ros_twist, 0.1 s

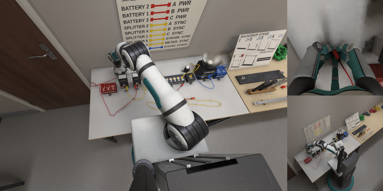R 670 261 776, 4 -7 -100, -47 88 -8, 25, tips 0 -21 146, 18 -6 146, 12 17 146, -12 17 146, -18 -6 146. Base. Camera 6 178 1659, 44 -8 -90, -17 -99 0

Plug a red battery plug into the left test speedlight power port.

twist: {linear: {x: -0.006, y: 0.009, z: 0.009}, angular: {x: -0.71, y: -0.38, z: 0.00}}
gripper: {position: 0.024}
thumb: {thumb_x: 0.000, thumb_y: 0.000, thumb_z: 0.000}
index: {index_x: 0.000, index_y: 0.000, index_z: 0.000}
middle: {middle_x: 0.000, middle_y: 0.000, middle_z: 0.000}
ring: {ring_x: 0.000, ring_y: 0.000, ring_z: 0.000}
little: {little_x: 0.000, little_y: 0.000, little_z: 0.000}
cmd_vel: {linear: {x: 0.000, y: 0.000}, angular: {z: 0.00}}
